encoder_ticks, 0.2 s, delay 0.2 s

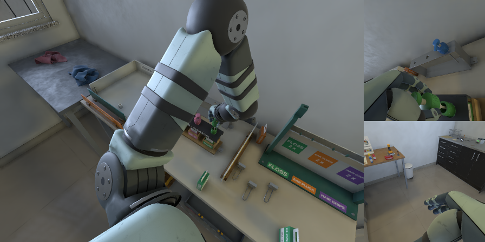R joints 167 8 18 92 83 -34 83, 469 -372 1324, 64 -26 -73, -57 -79 -21, 81, tips 13 -10 103, 18 89 104, 3 90 105, -11 90 102. L joints 140 12 5 121 44 3 51, 447 356 988, -3 2 -100, -45 -89 0, 24, tips 14 -21 104, 18 -57 106, 3 -57 106, -10 -51 102. Torso joints 787. Base. Head 58 50. Camera 95 66 1516, 34 55 -77, 85 -53 0
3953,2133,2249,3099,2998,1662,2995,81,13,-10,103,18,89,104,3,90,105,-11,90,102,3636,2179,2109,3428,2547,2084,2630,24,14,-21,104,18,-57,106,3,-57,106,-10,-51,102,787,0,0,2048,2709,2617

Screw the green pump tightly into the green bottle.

3953,2133,2249,3099,2998,1662,2995,81,13,-10,103,18,89,104,3,90,105,-11,90,102,3630,2179,2108,3427,2546,2090,2632,8,14,-36,100,18,-48,103,3,-50,104,-10,-51,102,787,0,0,2048,2708,2617
